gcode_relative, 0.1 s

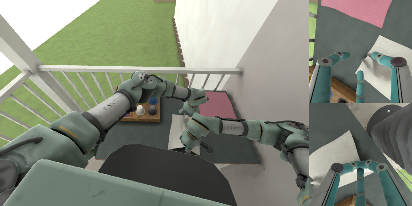R 338 -115 65, -2 0 -100, -48 88 1, 0, tips 0 -8 144, 5 2 143, -8 4 144. L 572 -115 73, 34 -3 -94, -48 -87 -15, 61, tips 0 39 147, 33 -19 147, -33 -19 147. Base. Head 12 52. Camera 97 14 707, 61 12 -79, 20 -98 0

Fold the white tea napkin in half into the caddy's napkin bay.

T2 G91 G1 X0.6 Y0.9 Z-0.6 A0.0 B0.0 C0.0 S68.5
T2 M100 (thumb) 0.0 1.0 0.0
T2 M100 (middle) -1.3 -0.8 0.0
